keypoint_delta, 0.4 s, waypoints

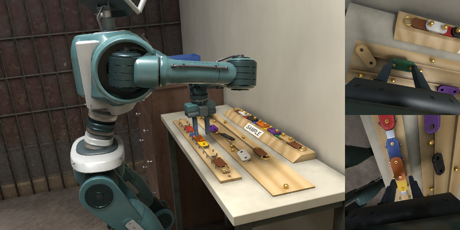R 77 425 1119, 1 100 -1, 96 -1 27, 34. L 143 432 1437, 43 90 9, 22 0 -98, 51. Base. Camera 1283, -3 29 96, 100 9 0

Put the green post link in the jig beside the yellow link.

R581495356509501504486501497 L500478351463514494465514486 B500500500
